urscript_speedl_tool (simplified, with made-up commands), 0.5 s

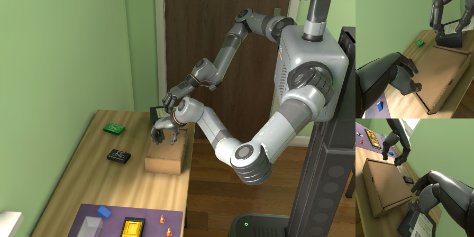R -15 845 1276, -24 97 -8, -84 -24 -49, 27, tips 17 25 123, 25 68 125, 6 68 125, -14 68 121. L -46 861 1103, -2 100 3, 86 3 -50, 28, tips 17 -25 124, 26 -70 125, 6 -69 125, -15 -71 121. Base. Camera 995, 0 57 82, 100 0 0

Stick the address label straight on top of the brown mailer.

right: speedl(in_tool([-0.093, -0.141, -0.006, -0.62, -0.13, 0.36]), a=5)
right: rq_move(183)
right: set_thumb([0.000, 0.000, 0.000])
right: set_index([0.000, 0.000, 0.000])
right: set_middle([0.000, 0.000, 0.000])
right: set_ring([0.000, 0.000, 0.000])
left: speedl(in_tool([-0.063, -0.020, -0.011, 0.12, 0.05, 0.61]), a=5)
left: rq_move(216)
left: set_thumb([0.000, -0.003, -0.001])
left: set_index([0.000, 0.006, 0.000])
left: set_middle([0.000, 0.008, 0.000])
left: set_ring([0.002, 0.012, 0.000])
set_base([0.000, 0.000, 0.000])
